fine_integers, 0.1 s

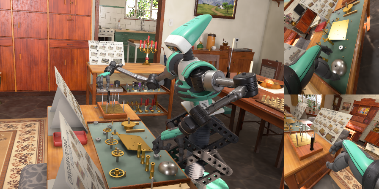R 589 -293 92, -6 53 -85, 72 61 33, 36, tips 15 21 124, 24 72 125, 6 72 125, -10 40 66, -22 40 60. L 327 611 73, 1 0 -100, -82 58 -1, 86, tips 15 4 124, 24 -97 125, 6 -97 125, -10 -40 66, -21 -39 59. Base. Camera 594 1579 595, -14 -95 -27, -99 12 8
58942,-29350,9206,-10662,-25764,-7009,3594,1512,2115,12416,2356,7203,12542,609,7214,12513,-1001,4006,6647,-2175,3954,5968,32665,61078,7267,-14389,27840,-75,8637,1477,396,12406,2420,-9742,12498,624,-9740,12544,-987,-4016,6577,-2118,-3865,5942,0,0,0

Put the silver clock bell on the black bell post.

58955,-29382,9182,-10661,-25764,-7009,3635,1521,2086,12401,2333,7236,12515,607,7284,12491,-1003,4010,6663,-2153,3955,5970,32437,61983,5830,-14405,27834,33,8665,1481,412,12403,2419,-9760,12495,618,-9772,12464,-996,-4010,6539,-2090,-3856,5932,4,-4,0
